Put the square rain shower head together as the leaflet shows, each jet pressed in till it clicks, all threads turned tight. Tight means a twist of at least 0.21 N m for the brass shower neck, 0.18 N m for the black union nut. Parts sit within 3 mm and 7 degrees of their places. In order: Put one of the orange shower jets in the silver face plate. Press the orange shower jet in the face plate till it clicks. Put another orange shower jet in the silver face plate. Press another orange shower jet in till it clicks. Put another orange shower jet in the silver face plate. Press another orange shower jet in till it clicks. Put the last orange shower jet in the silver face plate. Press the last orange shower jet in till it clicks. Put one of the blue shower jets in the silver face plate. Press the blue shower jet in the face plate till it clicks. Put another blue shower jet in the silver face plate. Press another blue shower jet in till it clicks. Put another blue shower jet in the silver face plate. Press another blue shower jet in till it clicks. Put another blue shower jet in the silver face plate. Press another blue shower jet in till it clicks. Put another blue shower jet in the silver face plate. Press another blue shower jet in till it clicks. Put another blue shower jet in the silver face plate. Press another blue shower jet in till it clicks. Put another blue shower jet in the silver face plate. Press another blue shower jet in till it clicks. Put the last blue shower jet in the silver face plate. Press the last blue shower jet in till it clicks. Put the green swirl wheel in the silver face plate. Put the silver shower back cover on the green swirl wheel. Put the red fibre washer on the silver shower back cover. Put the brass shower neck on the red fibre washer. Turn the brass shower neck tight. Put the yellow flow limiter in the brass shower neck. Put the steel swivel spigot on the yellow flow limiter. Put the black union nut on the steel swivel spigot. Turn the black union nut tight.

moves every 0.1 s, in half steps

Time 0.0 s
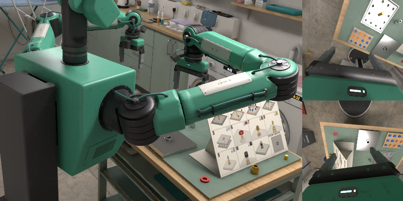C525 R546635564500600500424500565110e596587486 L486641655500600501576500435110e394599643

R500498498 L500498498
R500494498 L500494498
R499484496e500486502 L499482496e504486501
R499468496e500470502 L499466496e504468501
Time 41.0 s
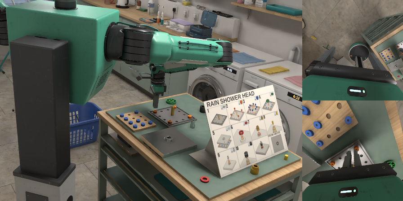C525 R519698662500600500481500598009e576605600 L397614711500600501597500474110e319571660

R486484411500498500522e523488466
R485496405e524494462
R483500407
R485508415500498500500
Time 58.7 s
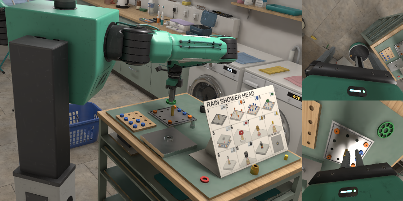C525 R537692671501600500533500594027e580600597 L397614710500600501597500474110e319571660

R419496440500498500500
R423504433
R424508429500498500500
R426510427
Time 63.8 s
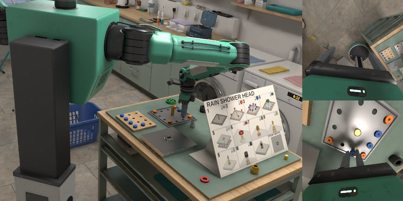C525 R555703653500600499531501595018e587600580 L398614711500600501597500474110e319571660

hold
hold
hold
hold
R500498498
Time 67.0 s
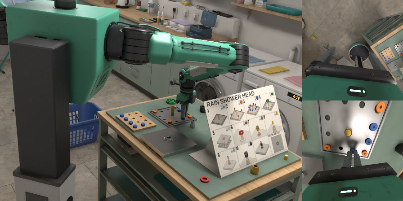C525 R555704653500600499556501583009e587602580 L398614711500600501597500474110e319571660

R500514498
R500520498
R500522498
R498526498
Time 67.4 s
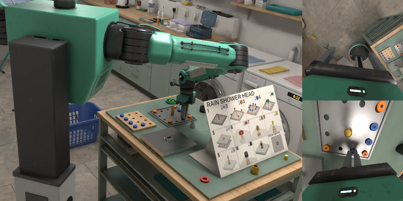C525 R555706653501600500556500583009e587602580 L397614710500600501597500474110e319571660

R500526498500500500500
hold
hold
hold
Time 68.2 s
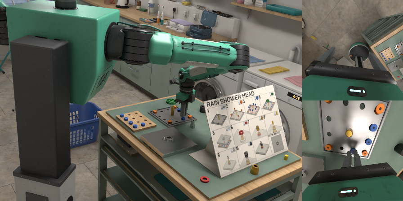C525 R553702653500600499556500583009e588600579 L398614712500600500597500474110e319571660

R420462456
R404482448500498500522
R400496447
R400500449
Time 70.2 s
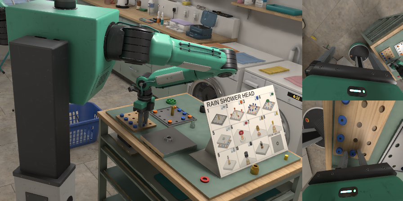C525 R505706628501600499554500584031e580611592 L398614711500600501597500474110e319571660

hold
hold
hold
R502496498
R502484498
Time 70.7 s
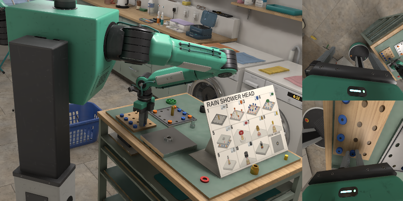C525 R505706628501600500554500584018e580611591 L397614711500600501597500474110e319571660

R502470502
R509458514e507470503
R519454531
R535470556
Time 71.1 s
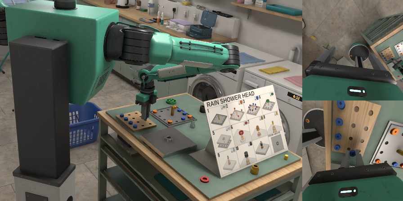C525 R508698633501600500554500584018e582606591 L397614711500600501597500474110e319571660

R548490577
R555500588
R555500588e490490521
R555500588e487490525
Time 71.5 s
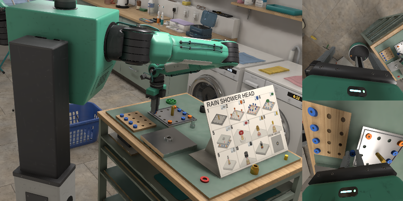C525 R518698649501600499554500584018e581603593 L398614711500600501597500474110e319571660

R555500588e484496528
R555500588e480504531
R552502587e479502533
R551506581
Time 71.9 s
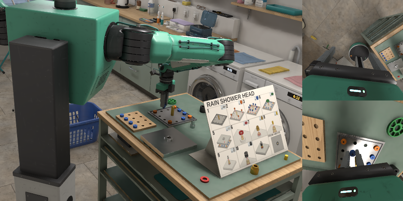C525 R531699670501600499554500584018e577603599 L397614711500600501597500474110e319571660

R545512570
R529524545
R513530520
R503520503
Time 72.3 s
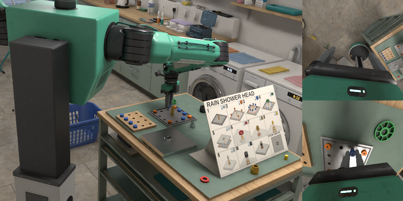C525 R537704679501600499554500584018e573606604 L398614711500600501597500474110e319571660

hold
hold
hold
R500504498
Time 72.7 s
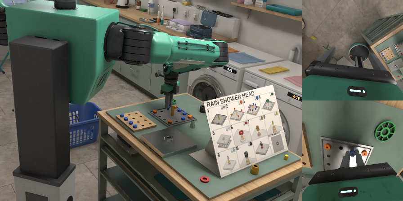C525 R537704679501600500554500584018e573606604 L397614711500600501597500474110e319571660

R500508498500502500500
R500508498500516500500
R500506498500532500500
R500504498500538500500
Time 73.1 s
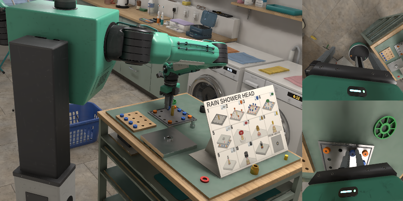C525 R537706679501600499566500575018e573608605 L398614711500600501597500474110e319571660

R499504496500536500500
R499502496500524500500
hold
hold
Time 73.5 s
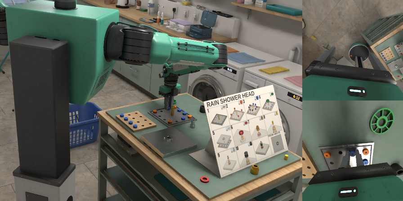C525 R537707679501600499576500565018e572608605 L398614711500600501597500474110e319571660

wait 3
R499498496
hold
hold
R499498496500500500510
R499498496500500500509
hold
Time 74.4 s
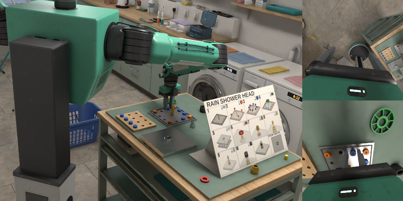C525 R537707679501600499576500565028e573608604 L398614711500600501597500474110e319571660

hold
R500490498
R500478498
R502476498
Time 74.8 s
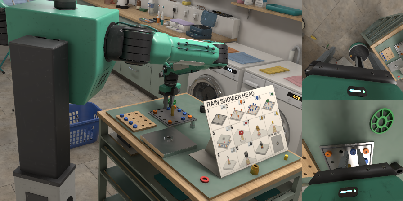C525 R536705679501600499576500565027e573607604 L398614711500600501597500474110e319571660

R502490498
hold
R500500498500500500482
R500498498
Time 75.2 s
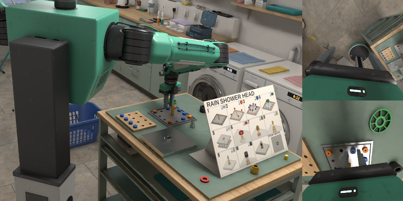C525 R537704679501600499576500565019e573607604 L398614711500600501597500474110e319571660

hold
hold
R500500498
R500508498
R500518498
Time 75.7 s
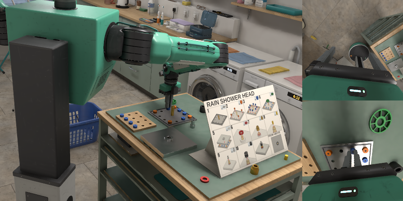C525 R537705679501600499576500565009e573607604 L398614711500600501597500474110e319571660

R500522498
R502524498
R502526498
hold
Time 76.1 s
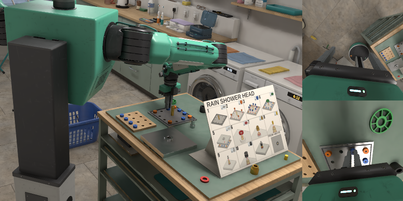C525 R537706679501600500576499565009e573608605 L397614710500600501597500474110e319571660

hold
hold
R502500498
R499476494
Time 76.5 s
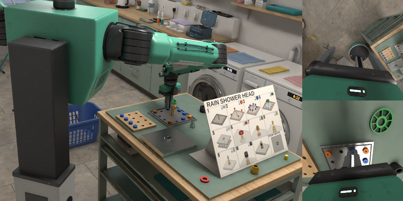C525 R537706679501600499576500565009e573608604 L397614711500600501597500474110e320572660

R483454477e514474489
R461444455502498502500e519466483
R440462434
R429486420500498500522
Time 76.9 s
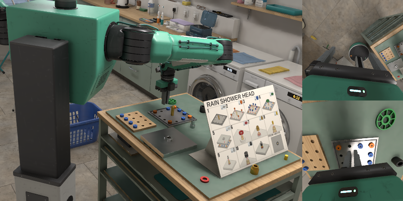C525 R530697671500600500576500566009e577603601 L397614711500600501597500474110e319571660

R422498417
R422500419
R422500417
R421498415e494508508
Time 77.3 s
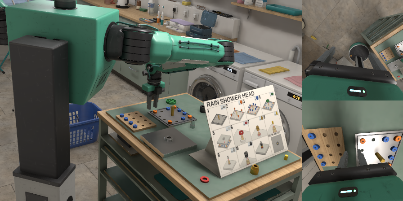C525 R513697654501600500575499566031e578604599 L398614711500600501597500474110e319571660

R423498415500498500500e489512513
R424498417e484516518
R426504418
R432510427
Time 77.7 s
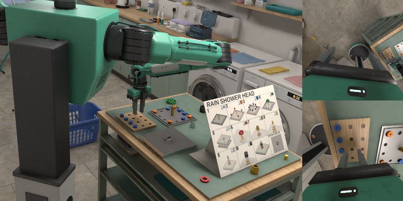C525 R497697637501600500575499567031e575607601 L397614711500600501597500474110e319571660

R456522452498498500500
R478530476
R494522491
R499508496
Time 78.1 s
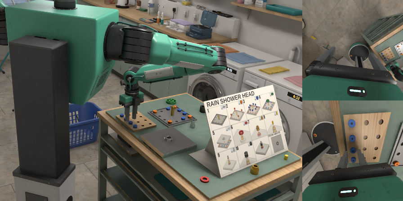C525 R490702631501600499574500567031e572613604 L397614711500600501597500474110e319571660

hold
hold
R502514498
R502526498
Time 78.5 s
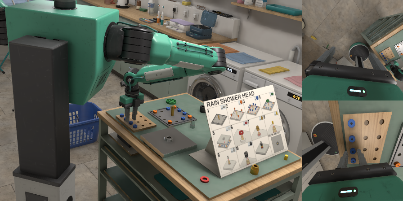C525 R490704631501600499574500567031e572613603 L397614711500600501597500474110e319571660

R502524498
R500510498
hold
hold
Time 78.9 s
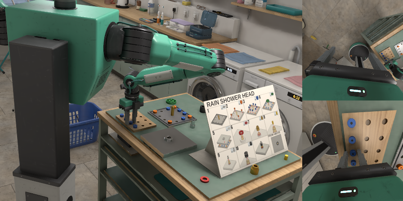C525 R490707631501600499574500567031e571615603 L397614711500600501597500474110e319571660

R502498498502500500469
hold
hold
R500500498
R500498498
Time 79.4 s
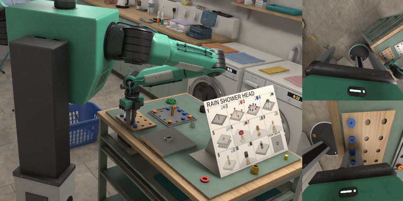C525 R491706631501600500574499567018e571615603 L397614711500600501597500474110e319571660

R500486498
R502470498e507478503
R517456502
R535454509
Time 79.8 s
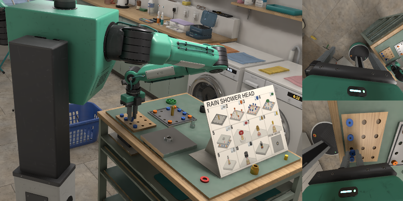C525 R493700631501600500574499567018e573611603 L397614711500600501597500474110e319571660

R563470516
R587490523
R600500527
R600502527e532474450
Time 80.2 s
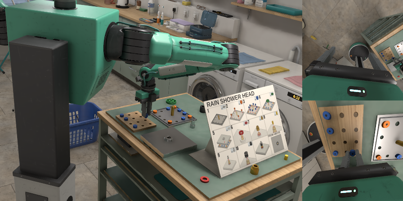C525 R511698636501600500574500567018e581605592 L398614711500600501597500474110e319571660

R599502529500500500500e527476455
R597502529e523480458
R599500529e518482463
R596502527
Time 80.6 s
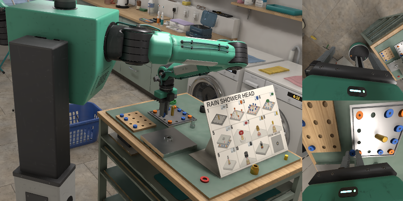C525 R532698643500600499574500567018e587600582 L398614711500600501597500474110e319571660

R590508525
R579514521
R550522513
R522528505
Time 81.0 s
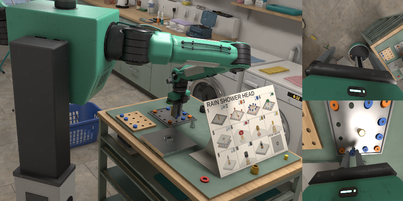C525 R546702647500600499574500567018e588600578 L398614711500600501597500474110e319571660

R504520499
R500506498
hold
hold
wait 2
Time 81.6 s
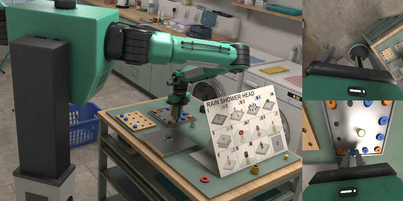C525 R546704647501600500574500567018e588601578 L398614711500600501597500474110e319571660

R498498500
hold
hold
hold
R500502498
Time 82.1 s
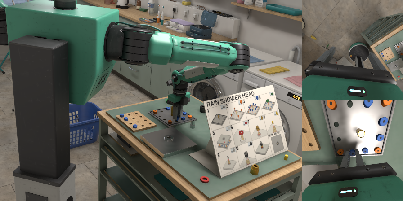C525 R546704647501600500574500567018e588601579 L398614711500600501597500474110e319571660

R500508498500504500500
R500510498500516500500
R500506498500530500500
R500504498500538500500
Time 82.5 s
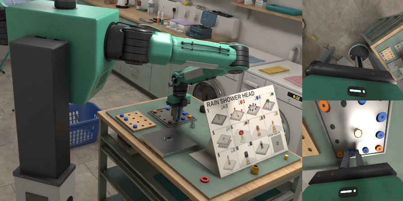C525 R546706647501600499583500556018e587602579 L398614711500600501597500474110e319571660

R500504498500538500500e497502507
R500502498500524500500
hold
hold
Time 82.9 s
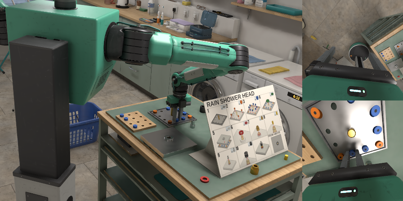C525 R546707647500600499590500543018e587603579 L398614711500600501597500474110e319571660

R497498497500500500510
R499498496500500500509
R500498498
hold
R498496498
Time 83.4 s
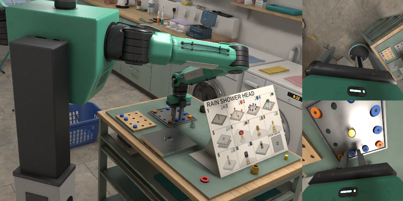C525 R546707647500600499590500543027e587603579 L398614711500600501597500474110e319571660

R500484498
R500474498
hold
R498496498
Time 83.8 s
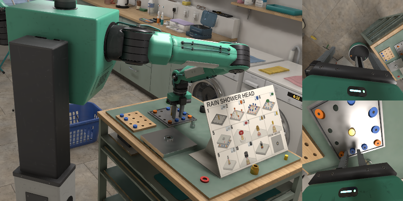C525 R546704647500600499590500543027e588601578 L398614711500600501597500474110e319571660

hold
R500500498500500500482
R500500498
hold
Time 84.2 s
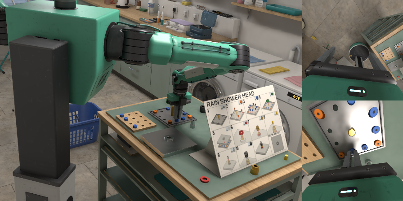C525 R546704647500600499590500543009e588602579 L398614711500600501597500474110e319571660

hold
R500504498
R500514498
R500520498
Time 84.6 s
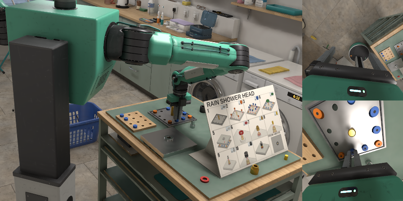C525 R546705647500600499590500543009e588602579 L398614711500600501597500474110e319571660

R500524498
R500528498
hold
hold
